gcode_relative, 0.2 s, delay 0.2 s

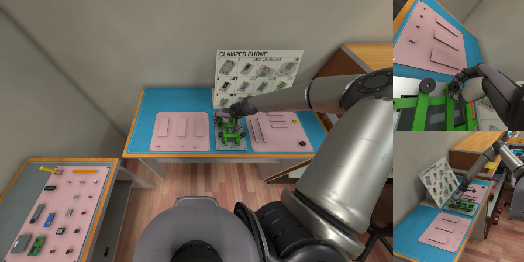R 488 -119 56, -4 -1 -100, 59 80 -4, 17, tips 10 23 104, 20 53 105, 5 52 105, -8 37 47. Base. Head 0 59. Camera 118 -4 603, 52 0 -86, 0 -100 0

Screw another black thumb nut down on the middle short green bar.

G91 G1 X-0.9 Y0.3 Z-0.8 A-1.1 B-0.5 C-22.8 S2.5
